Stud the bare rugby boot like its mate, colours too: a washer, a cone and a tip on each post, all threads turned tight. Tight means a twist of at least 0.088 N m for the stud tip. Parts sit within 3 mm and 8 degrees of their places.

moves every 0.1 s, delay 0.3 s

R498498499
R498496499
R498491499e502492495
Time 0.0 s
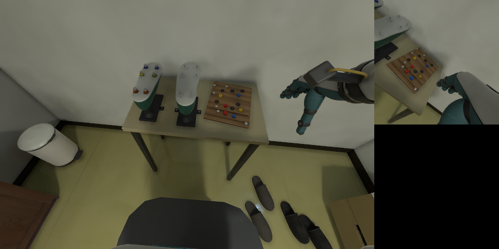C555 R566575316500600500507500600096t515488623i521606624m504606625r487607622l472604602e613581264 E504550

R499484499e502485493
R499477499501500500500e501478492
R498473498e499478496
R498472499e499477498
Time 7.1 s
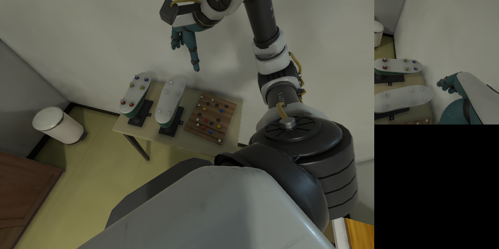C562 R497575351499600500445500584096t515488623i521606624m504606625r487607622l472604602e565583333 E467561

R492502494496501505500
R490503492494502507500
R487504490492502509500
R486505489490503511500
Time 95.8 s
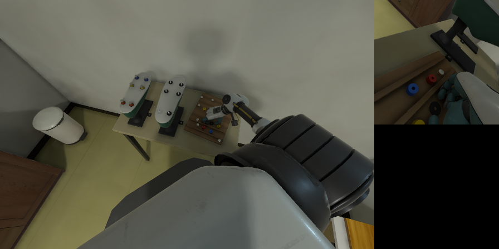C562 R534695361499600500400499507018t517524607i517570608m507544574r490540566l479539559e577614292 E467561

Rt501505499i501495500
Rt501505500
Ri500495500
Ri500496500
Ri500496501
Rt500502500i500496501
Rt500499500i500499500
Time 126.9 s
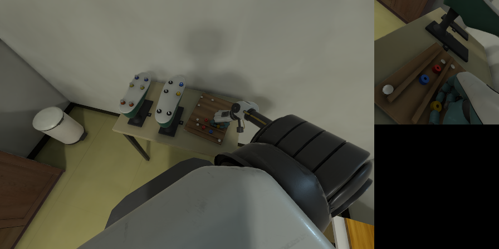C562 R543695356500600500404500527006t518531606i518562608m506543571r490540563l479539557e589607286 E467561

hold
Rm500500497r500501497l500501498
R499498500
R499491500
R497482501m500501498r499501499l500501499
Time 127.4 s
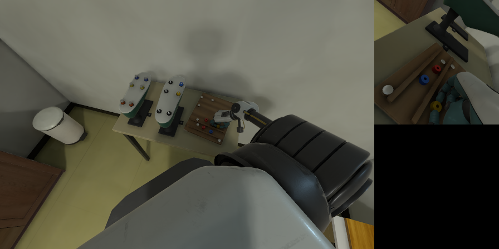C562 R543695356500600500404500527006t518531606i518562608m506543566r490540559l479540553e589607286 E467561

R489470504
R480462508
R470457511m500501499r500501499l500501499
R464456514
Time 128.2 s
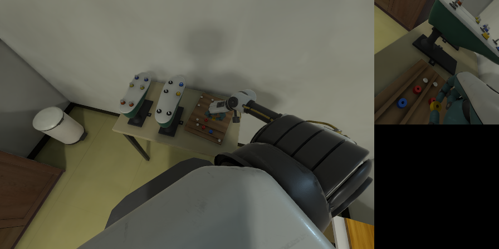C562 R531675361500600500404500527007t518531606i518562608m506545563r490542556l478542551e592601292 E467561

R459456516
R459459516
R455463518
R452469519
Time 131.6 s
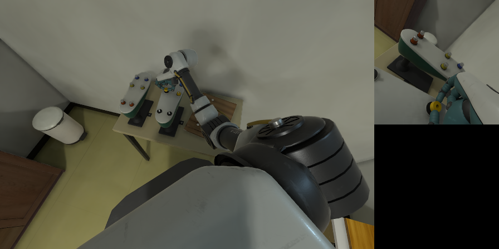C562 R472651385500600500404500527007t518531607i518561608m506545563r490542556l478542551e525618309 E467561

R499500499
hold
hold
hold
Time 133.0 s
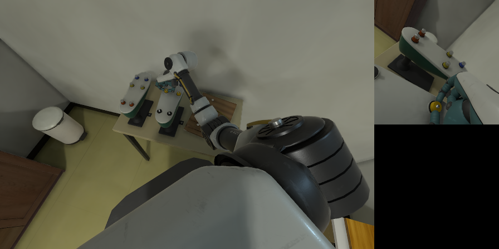C562 R472652385500600500404500527007t517531607i518562608m506545563r490543556l478542551e525618309 E467561

Rt500498500i499503500m500498507r500499504l501498505
Rm500498508r500499507l501497506
R501495498m500500506r500499505l500499503
R505486497r500499505l500500502
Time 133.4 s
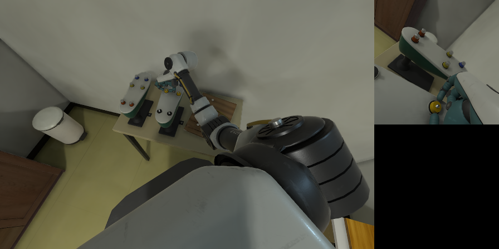C562 R472652385500600500404500527016t517525607i517568608m506544567r490541559l478541554e525618309 E467561

R512479494500501500500m500501502r500500502l500500502
R526479489500502500500r500500502l501499502
R540485484500502500500m500500501
R549492482500502500500
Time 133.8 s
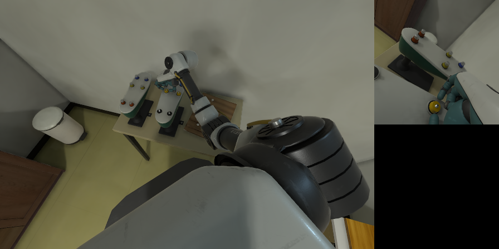C562 R474648384500600500404500528016t517525607i517568608m506544573r490540565l478540558e527618309 E467561

R551500481500502500500
R550510481
R546520482500502500500
R540530485
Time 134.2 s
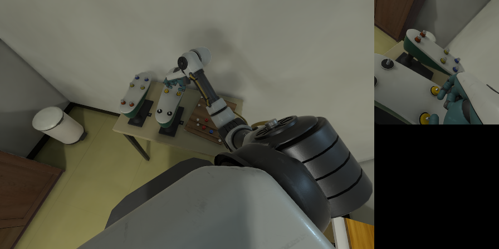C562 R489645379500600500405500531016t517525607i517568608m506544574r490540566l479539559e550619305 E467561

R534537487499502500500
R529542489
R527545490500502500500
R526546491501502500500
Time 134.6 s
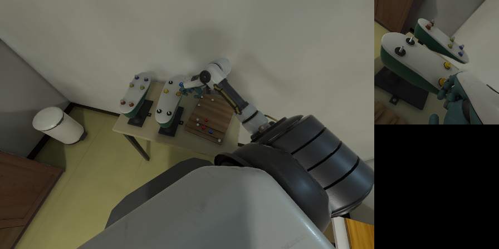C562 R508656372500600500406500533016t517525607i517568608m506544574r490540566l479539559e572614298 E467561

R526546490500502499500
R525545490500502499500
R521542492500502500500
R515536494
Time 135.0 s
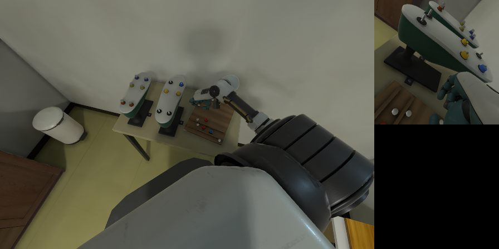C562 R518672369500600500406500535016t517525607i517568608m506544574r490540566l479539559e577614292 E467561

R509527496500501500500
R504514498
hold
hold
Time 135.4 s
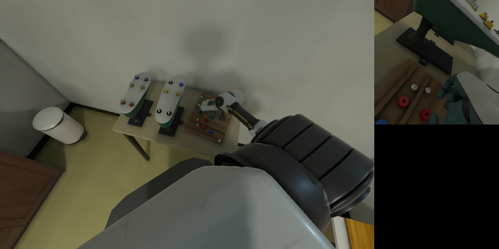C562 R526689366499600500407500537016t517525607i517568608m506544574r490540566l479539559e576616289 E467561

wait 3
R498498500
hold
hold
R499499500
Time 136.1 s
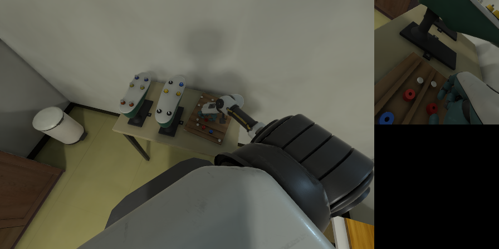C562 R527691366500600500407500538016t517525607i517568608m506544574r490540566l479539559e575616288 E467561

hold
hold
R499501499
R499505499
R499507500
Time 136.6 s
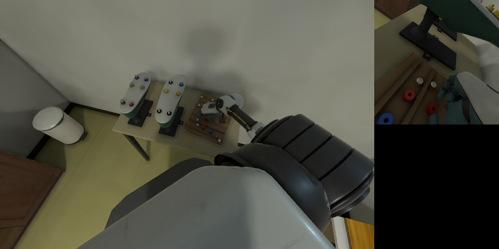C562 R526691366500600500407500538016t517525607i517568608m506544574r490540566l479539559e575616289 E467561

R499506500
R499505500
R499504499
R500502500
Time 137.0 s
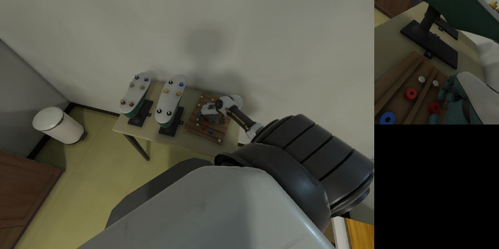C562 R526694366500600500407500537016t517525607i517568608m506544574r490540566l479539559e573617289 E467561

hold
hold
R499499499
hold
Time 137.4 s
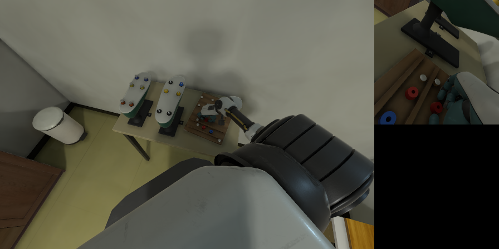C562 R526695366500600500407500538015t517525607i517568608m506544574r490540566l479539559e572618289 E467561

Rt501505500i501495500
hold
Ri501495500
Rt500502500i500495500
Ri500495500
Rt500498499i500499499
Rt500501498i500498498m500500499r500500499
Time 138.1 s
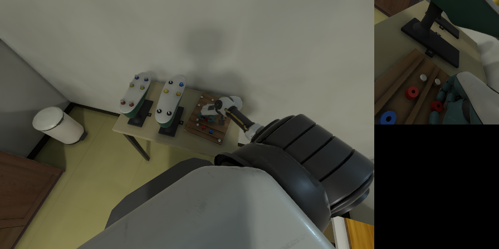C562 R526695366500600500407500538008t518530607i518563608m506544574r490540566l479539559e572618289 E467561

Rt501504498i501496498m500500497r500500497l500500498
Rt501505498i501496498
Rt500504498m500500497r500500497l501500497
Rt500506498i501493498m500500497r500500497
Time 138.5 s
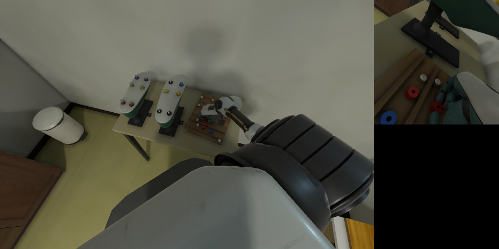C562 R526695366500600500407500538007t518530606i518561607m506544573r490540565l479539559e572618289 E467561

Rt500505498m500500497r500500497l501501498
Ri501492497m500500497r500500497l500500498
hold
R500495500m500500497r500500497l500500498
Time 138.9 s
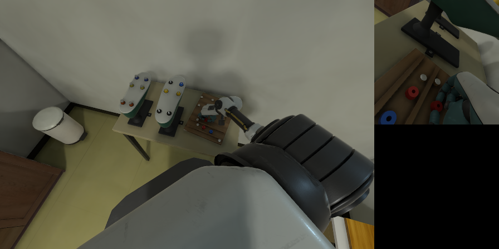C562 R526695366500600500407500538006t518531606i518561608m506544569r490540562l479539556e572618289 E467561

R499488499500499500500
R495477498500496500500m500500497r500501498l500501498
R489467496500493500500
R482458495501492500500
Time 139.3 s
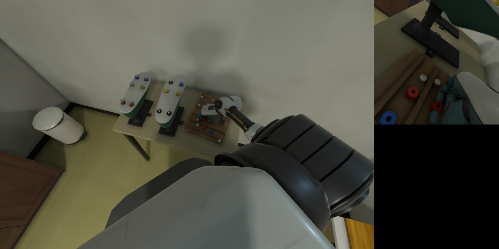C562 R527693366500600500407500537006t518531607i518561608m506544565r490540558l479540553e573617289 E467561

R476454493500491500500m500501499r499501499l500501499
R472452492500491500500
R471452491500491500500
R470452491500491500500r500501499l500501500
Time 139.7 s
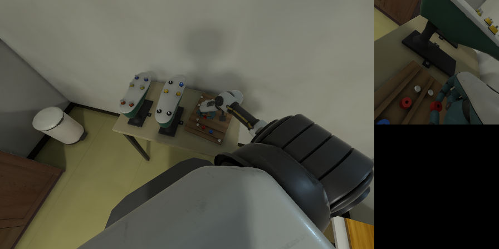C562 R522681364500600501404500529006t518531607i518561608m506544564r490541557l479540552e578614290 E467561

R469452491499491500500
R468453491499491500500
R467454489499491500500
R463459488500491500500
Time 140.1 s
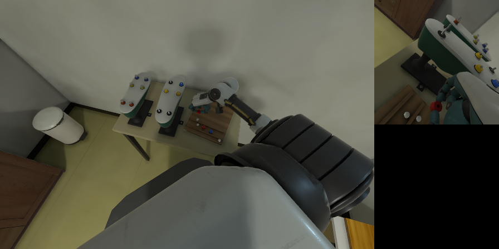C562 R511662361500600501401500517007t518531607i518561608m506545563r490542556l478542551e577613293 E467561

R458465487500491500500
R454475486500491500500
R452486486500491500500
R457498487499492500500
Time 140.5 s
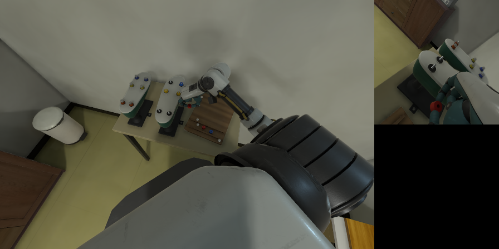C562 R497645357500600501400500504007t518531607i518561608m506545563r490542556l478542551e564619297 E467561

R467505489499493499500
R481507493
R492503497501498500500
hold
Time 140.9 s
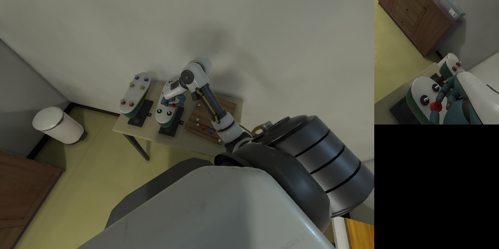C562 R479642351500600500400500492007t518531607i518561608m506545563r490542556l478542551e538626294 E467561

hold
hold
R500504499
R500509498
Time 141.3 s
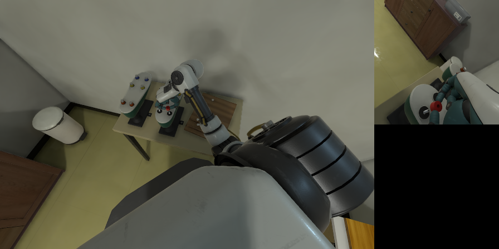C562 R477643351500600500401500490007t518531607i518561608m506545563r490542556l478542551e534627293 E467561

R500511498
R500508499
R500506500
R500504500
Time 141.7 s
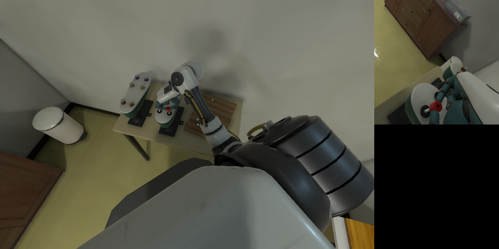C562 R477646351500600500401500490007t518531607i518561608m506545563r490542556l478542551e535627292 E467561

R499502499
R499502499
R499504499
R499506499
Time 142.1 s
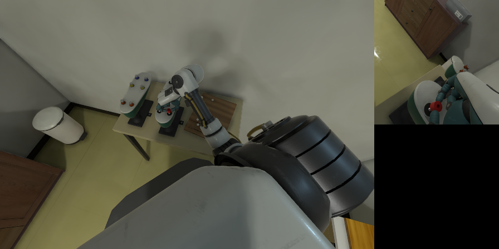C562 R477648351500600500401500490007t518531607i518561608m506545563r490542556l478542551e535627291 E467561

R499507499
R499506499
R500503499
hold
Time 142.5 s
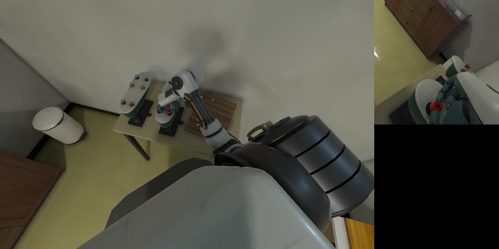C562 R477651351500600500401500490007t518531607i518561608m506545563r490542556l478542551e535628290 E467561

R500499499
R499499499
hold
hold
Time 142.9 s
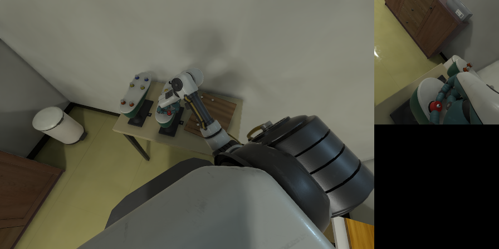C562 R477652351500600500401500490007t518531607i518561608m506545563r490542556l478542551e535628290 E467561

Rt500504498i501494497r500501500
Rt500501499i500498499
R499498499t500499500i500501500r500499500
Rt500496501i500503500r500499500
Rt500494501i500505500
Rt499494500i499506499m500499505r500499502l501498502
Rt499498499m500498507r500499506l500499503
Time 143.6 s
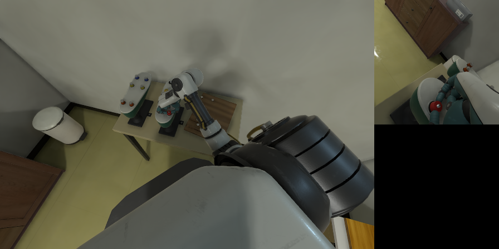C562 R477652351500600500401500490009t518529607i518563608m506545563r490542556l478542551e535628289 E467561

Rm500499507l500498505
R500497499m500500506l500499503
R505487499500501500500r500500502
R512478499500502500500r500500502l501500502
